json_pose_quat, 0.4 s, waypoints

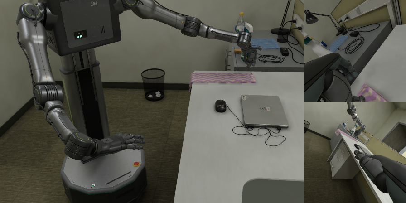R 707 -188 831, -4 29 -96, -13 95 30, 32, tips 66 123 89, 31 166 121, 5 179 124, -20 166 123, -44 137 112. L 420 952 820, -2 5 -100, 37 -93 -6, 52, tips 18 -21 148, 25 -91 149, 5 -90 149, -15 -91 145, -33 -94 130. Camera 1621 -595 1639, -74 47 -49, 57 82 -6
{"right": {"position": [0.707, -0.188, 0.831], "rotation": [0.009, 0.069, -0.986, -0.149], "gripper": 0.032, "thumb": [0.066, 0.123, 0.089], "index": [0.031, 0.166, 0.121], "middle": [0.005, 0.179, 0.124], "ring": [-0.020, 0.166, 0.123], "little": [-0.044, 0.137, 0.112]}, "left": {"position": [0.420, 0.952, 0.820], "rotation": [0.027, -0.982, -0.188, 0.007], "gripper": 0.052, "thumb": [0.018, -0.021, 0.148], "index": [0.025, -0.091, 0.149], "middle": [0.005, -0.090, 0.149], "ring": [-0.015, -0.091, 0.145], "little": [-0.033, -0.094, 0.130]}}

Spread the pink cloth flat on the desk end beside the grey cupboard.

{"right": {"rotation": [0.009, 0.069, -0.986, -0.150], "gripper": 0.031, "index": [0.031, 0.167, 0.120], "middle": [0.005, 0.179, 0.125], "ring": [-0.020, 0.166, 0.122], "little": [-0.044, 0.138, 0.111]}, "left": {"position": [0.415, 0.960, 0.810], "rotation": [0.032, -0.980, -0.197, 0.005], "index": [0.024, -0.091, 0.149]}}
